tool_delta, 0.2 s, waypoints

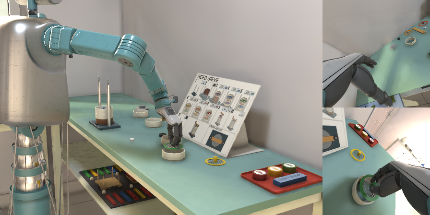R 49 446 1420, 0 100 0, 47 0 -88, 7, tips 15 36 124, 24 58 125, 6 57 125. L -561 174 2145, 0 100 0, -72 0 -69, 96, tips 15 12 123, 24 -106 124, 7 -106 125. Base. Camera 1273, 0 21 98, 100 0 0

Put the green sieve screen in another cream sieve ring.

R501499503500500500493t500508498i499496499m500496499 L500500500t500500500i500500500m500500500
